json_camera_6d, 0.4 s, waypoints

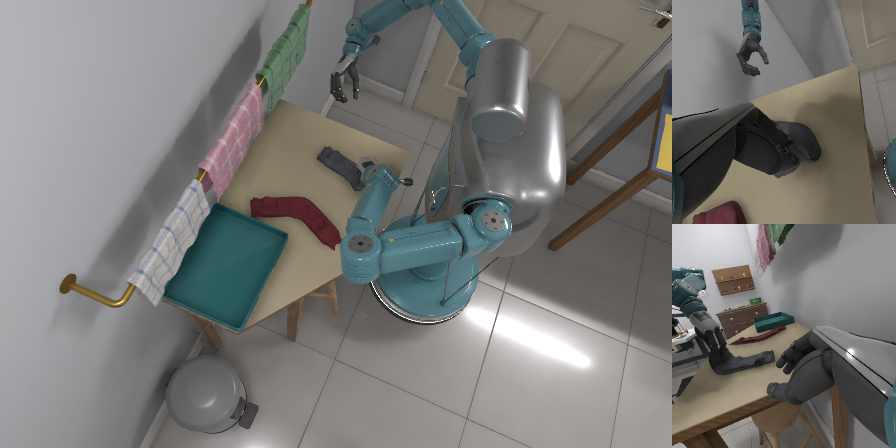R 44 -411 1643, 26 94 22, -85 33 -40, 26, tips 15 26 124, 21 67 125, 4 67 125. L 88 -130 1555, -9 42 91, 32 87 -37, 3, tips 15 -33 125, 22 -52 126, 4 -49 126. Base. Camera 2213, 10 -40 -91
{"right": {"position": [0.044, -0.411, 1.643], "rotation": [0.454, 0.084, -0.887, -0.852, 0.334, -0.404], "gripper": 0.026, "thumb": [0.015, 0.026, 0.124], "index": [0.021, 0.067, 0.125], "middle": [0.004, 0.067, 0.125]}, "left": {"position": [0.088, -0.130, 1.555], "rotation": [0.945, -0.254, 0.207, 0.316, 0.873, -0.371], "gripper": 0.003, "thumb": [0.015, -0.033, 0.125], "index": [0.022, -0.052, 0.126], "middle": [0.004, -0.049, 0.126]}, "base": [0.000, 0.000, 0.000]}

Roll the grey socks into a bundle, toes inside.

{"right": {"position": [0.044, -0.411, 1.644], "rotation": [0.454, 0.083, -0.887, -0.851, 0.334, -0.404], "gripper": 0.026, "thumb": [0.015, 0.026, 0.124], "index": [0.021, 0.068, 0.125], "middle": [0.004, 0.068, 0.125]}, "left": {"position": [0.085, -0.144, 1.556], "rotation": [0.913, -0.331, 0.238, 0.407, 0.738, -0.538], "gripper": 0.000, "thumb": [0.016, -0.049, 0.120], "index": [0.020, -0.042, 0.123], "middle": [0.005, -0.042, 0.123]}, "base": [0.000, 0.000, 0.000]}
